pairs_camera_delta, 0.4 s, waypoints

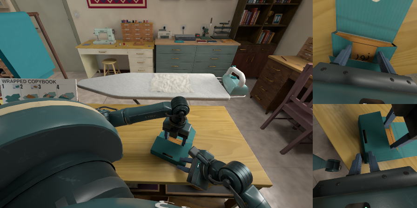R 101 237 503, -49 24 84, 42 -78 46, 20. L 86 173 594, 1 78 62, 89 28 -37, 71. Base. Head 44 38. Camera 539, 0 -79 -62

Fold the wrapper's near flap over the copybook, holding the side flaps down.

R: position x=+6 y=+1 z=+11 rotation rx=-0.4 ry=+0.3 rz=+0.1 grip=+1 | L: position x=+0 y=+10 z=+7 rotation rx=-0.5 ry=-0.1 rz=+0.1 | base forward=+0 left=+0 turn_left=+0.0
